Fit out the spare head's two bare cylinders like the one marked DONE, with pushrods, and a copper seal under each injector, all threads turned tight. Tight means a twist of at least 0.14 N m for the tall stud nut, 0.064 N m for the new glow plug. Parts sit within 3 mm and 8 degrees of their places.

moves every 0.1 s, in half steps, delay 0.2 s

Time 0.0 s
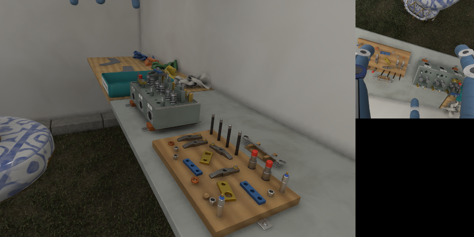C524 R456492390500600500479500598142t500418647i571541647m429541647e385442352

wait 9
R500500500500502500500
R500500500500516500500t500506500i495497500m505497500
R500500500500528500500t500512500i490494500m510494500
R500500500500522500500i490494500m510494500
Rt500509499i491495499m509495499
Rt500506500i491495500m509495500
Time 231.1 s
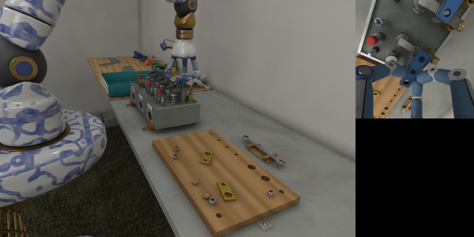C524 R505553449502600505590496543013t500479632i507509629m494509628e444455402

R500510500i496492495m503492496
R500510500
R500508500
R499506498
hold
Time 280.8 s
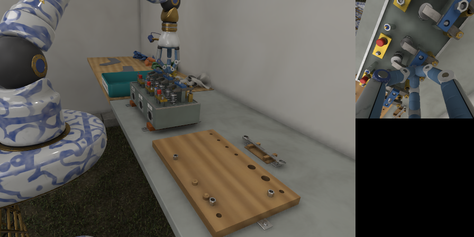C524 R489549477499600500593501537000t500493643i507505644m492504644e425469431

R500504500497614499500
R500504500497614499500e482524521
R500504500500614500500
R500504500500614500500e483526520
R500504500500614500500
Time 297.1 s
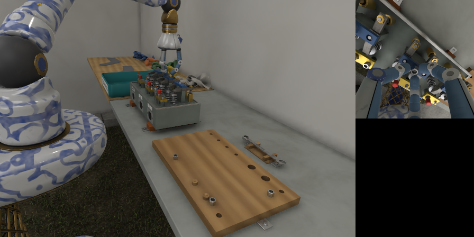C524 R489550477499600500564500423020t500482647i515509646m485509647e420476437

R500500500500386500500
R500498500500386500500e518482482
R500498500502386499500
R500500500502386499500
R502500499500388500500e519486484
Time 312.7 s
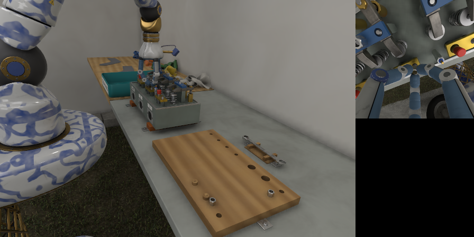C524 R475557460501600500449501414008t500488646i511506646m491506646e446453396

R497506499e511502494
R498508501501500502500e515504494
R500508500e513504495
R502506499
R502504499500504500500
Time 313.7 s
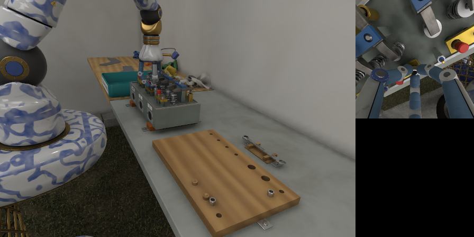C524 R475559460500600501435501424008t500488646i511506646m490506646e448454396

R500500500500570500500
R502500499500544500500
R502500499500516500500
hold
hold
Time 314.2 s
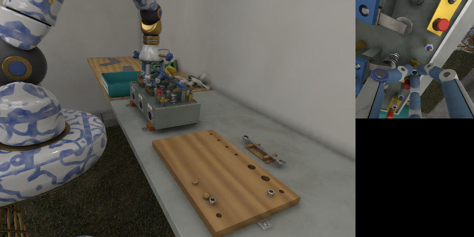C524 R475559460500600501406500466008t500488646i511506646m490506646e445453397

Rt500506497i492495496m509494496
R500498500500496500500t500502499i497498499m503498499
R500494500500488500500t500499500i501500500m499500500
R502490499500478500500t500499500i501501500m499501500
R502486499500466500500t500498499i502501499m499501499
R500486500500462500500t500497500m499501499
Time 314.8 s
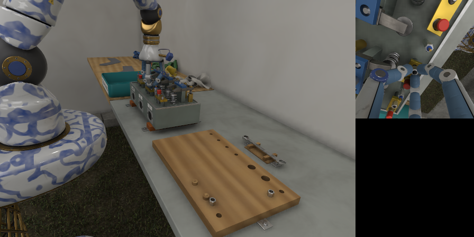C524 R475559460500600501407500463010t500487646i511507647m489507647e445453397

R500496500500474500500t500497500i503502500m496502499
R498506501t500497501i503502501m496502500
hold
Rt500498501
Ri501500500m499500500
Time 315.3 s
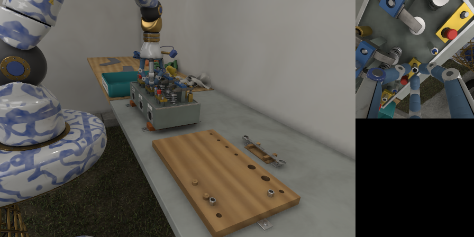C524 R475557460500600501418501443017t500484646i514508646m486508646e446453396

hold
Rt500503500i498498500m502499500
R500502500t500505500i496498500m504498500
R502504499500502500500t500505500i496498500
R502502499500504500500t500505500i495498500m504497500
R499500498500508500500t500505500i496497500m504497500
R499500498500528500500t500505500i500499500m504497500
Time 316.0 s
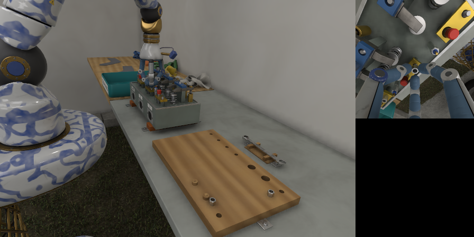C524 R475558461500600501418500443013t500486647i513507647m487508646e446454396

R500500500500552500500t500502498i497498498m503498498
R500500500498580501500t500505496i492496495m507496495
R499502498499602503500m506496496
R500502500501610502500t500506498i492497497m506496497
R500502500500614500500i494497497
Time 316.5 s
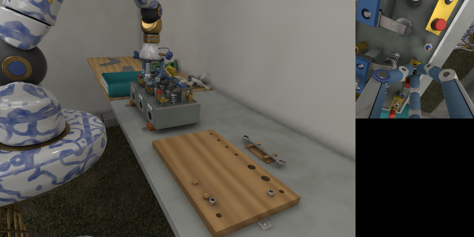C524 R475558460500600501403500477006t500489646i510505646m490506646e445453397

R500502500498614501500t500504499i493497497m507496497
R500504500498614501500t500504498i492496496m508496496
R502504499500614500500t500505498i491495495m509495495
R502504499500614500500t500506497i490494494m510494494
R502504499498614501500i489494493m511494493
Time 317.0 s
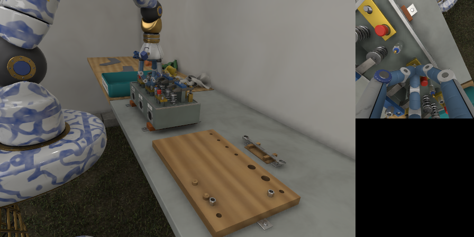C524 R475558460500600501430499571001t500493645i508504645m492505645e440452400

R502504499499614503500t500507496i488493493m511493493
R502504499500614500500
R502504499500614500500e479500516
R502504499500614500500
R502504499498612501500
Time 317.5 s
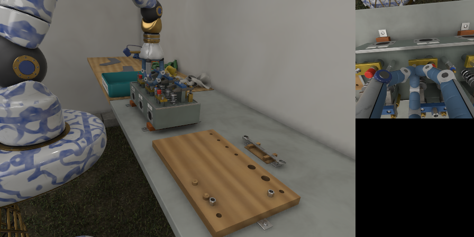C524 R475558460500600501526499597000t500493645i507505645m492504645e436452402

R502502499498614501500
R502502499500614500500
R502502499500614500500
R499502498500614500500
R500502500500614500500
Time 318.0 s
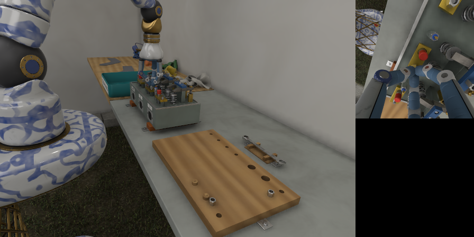C524 R475558461500600501596500527000t500493645i507504645m492503645e432452406

R500502500500614500500
R500502500501614502500
R500502500501614502500
R500502500500614500500
R500502500498606501500
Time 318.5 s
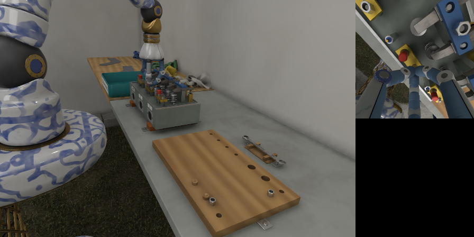C524 R475558460500600501572501431000t500493645i506504645m492503645e428453409

R501502502500568500500
R501502502500526500500
hold
hold
Rt500505497i491494494m510496494
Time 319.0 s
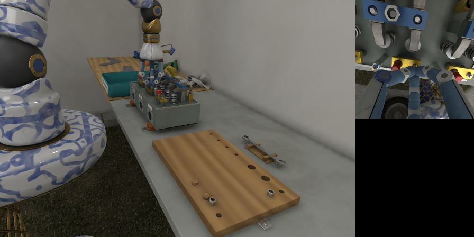C524 R475558460500600501508501400000t500493645i506505645m492503645e424454411

R501500502500494500500t500499499i498498497m503499497
R501498502500486500500t500492501i506502500m496504500
R501496502500474500500t500490502i508504501m493505501
R500492500502452499500m493504502
R500492500502428499500i505503502
R500494500499404498500m498501501
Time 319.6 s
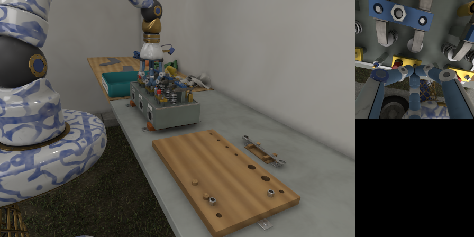C524 R475558461500600501518501402008t500487645i510506645m490506645e425454411

R500498500499388498500e511498490
R500500500500382500500
R499500498500380500500
R500498500500380500500
R500500500502380499500
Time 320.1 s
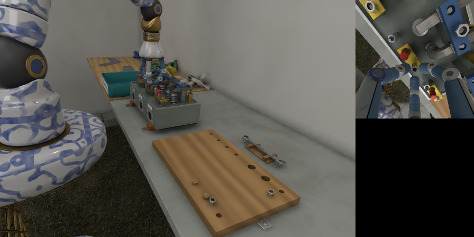C524 R475557460500600501587500450018t500483646i515508647m485508646e428453408

R500500500502380499500
R500500500500380500500
R500500500500380500500
R500500500500380500500
R499500498500380500500
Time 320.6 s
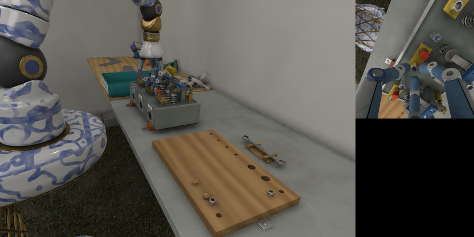C524 R475557461500600501584499554018t500483646i515508647m485508646e432452404

R500500500499380498500
R500500500501380497500
R500498500502380499500
R499498498500380500500
R502500499500380500500e511502494
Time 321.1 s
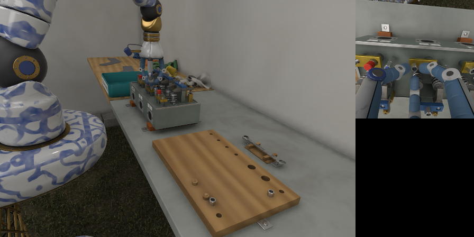C524 R475557461500600501490499599018t500483646i515508647m485508646e437452401

R500502500500380500500
R500500500500380500500
R500500500502378499500
R500500500502378499500
R500504500501380497500
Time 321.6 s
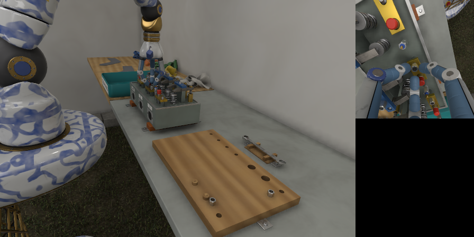C524 R475557460499600501407499536018t500483646i515508647m485508646e441452399

R500508500499388498500
R500508500500428500500
hold
hold
hold
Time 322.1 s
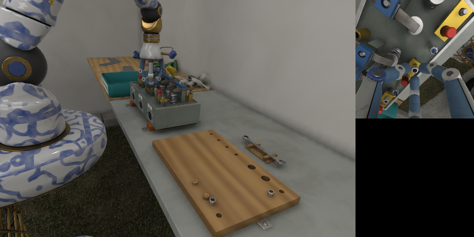C524 R475558461500600501417500444018t500483646i515508647m485508646e445454397

Rt500505500i496497500m504498500
R499502498500502500500
R499504498500504500500t500505500i495497500m504498500
R500502500500510500500t500505500i495498500m504498500
R500500500500528500500t500499500i499500500m504498500
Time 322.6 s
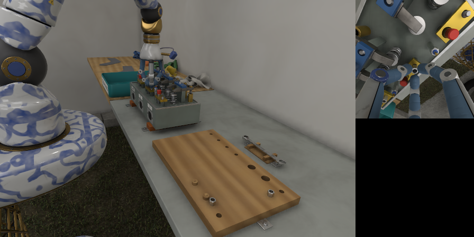C524 R475558460500600501418500443011t500487647i512506647m488507647e446454397

R500500500500552500500t500502499i496498498m503498498
R500502500500580500500t500505497i492495495m507495495
R500500500498600501500i492496495m506496496
R500500500498610501500m505496497
R500502500500614500500i495498497
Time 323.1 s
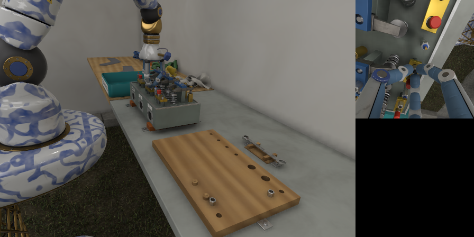C524 R475558460500600501401500486006t500489646i510505646m491506646e444453398

R500502500500614500500t500503499i494497497m505497497
R502502499501614502500t500503498i493497496m506496496
R502502499501614502500t500504498i492496496m507496496
R502502499498614501500t500504498i491495495m508495495
R502502499498614501500t500505497i490494494m509495494
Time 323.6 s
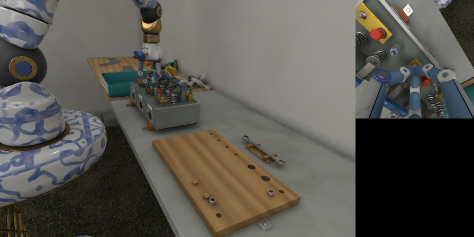C524 R475558460500600501438499578001t500493644i508504645m492505645e439452400

R502502499498614501500t500506497i489494494m510494494
R502502499500614500500i489494493e481500515
R502502499500614500500
R502502499500614500500m510495494
R502502499498614501500
